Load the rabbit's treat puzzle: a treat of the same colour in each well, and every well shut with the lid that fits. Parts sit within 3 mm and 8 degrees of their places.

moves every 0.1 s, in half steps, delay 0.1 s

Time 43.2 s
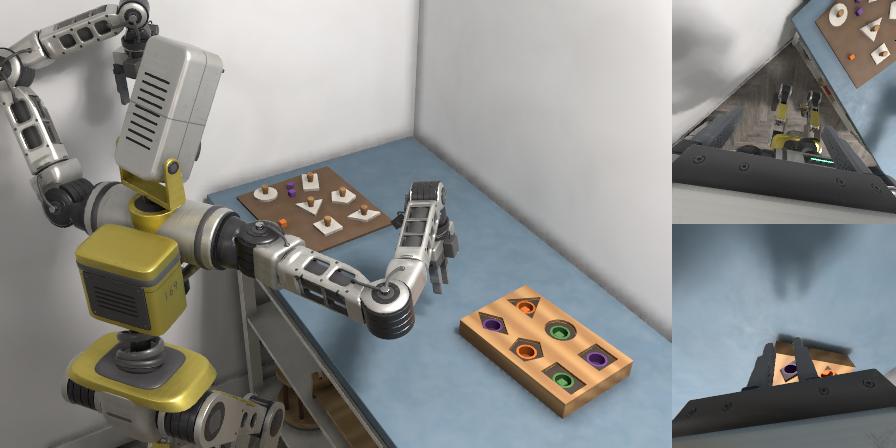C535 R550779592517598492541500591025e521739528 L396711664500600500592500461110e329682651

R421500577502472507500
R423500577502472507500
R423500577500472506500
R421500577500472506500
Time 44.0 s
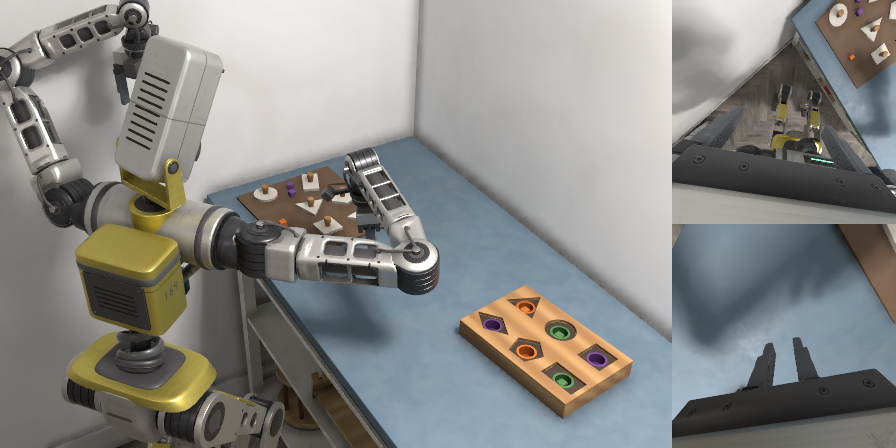C535 R515780626511599499499501600025e535740561 L396711664500600500592500461110e329682651

R421500577500472506500
R421500575500470506500
R423500575500470506500
R423500577501472504500
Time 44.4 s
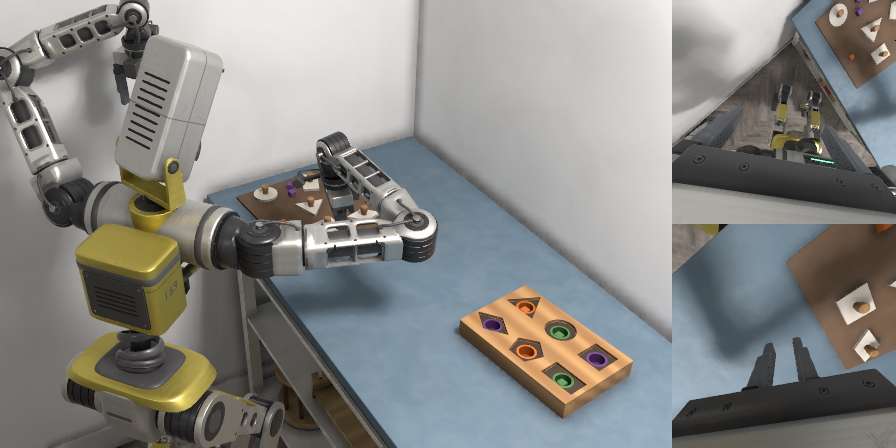C535 R496779645506600501475501597025e534740591 L396711664500600500592500461110e329681651

R421502577499472504500
R421502575499472506500e457494596
R421504575499476506500
R424506574499480504500
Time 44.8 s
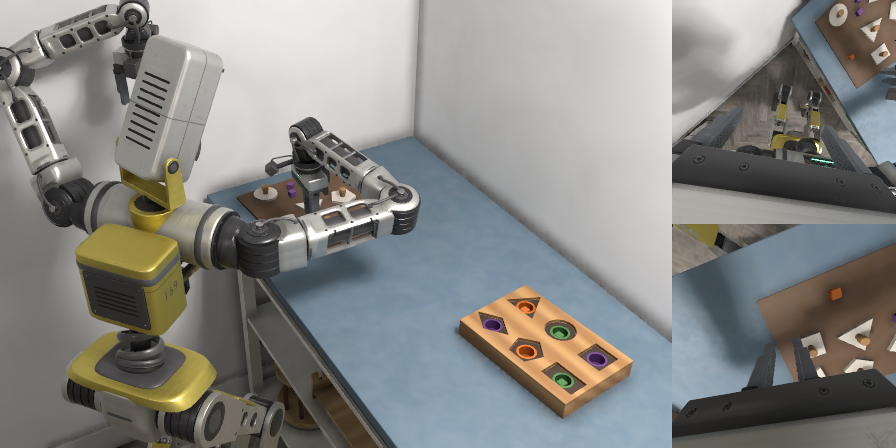C535 R479780662502600500455501589025e525739613 L396711664500600500592500461110e329681651

R432518565500486502500
R445528556501492502500
R466532535
R486530515
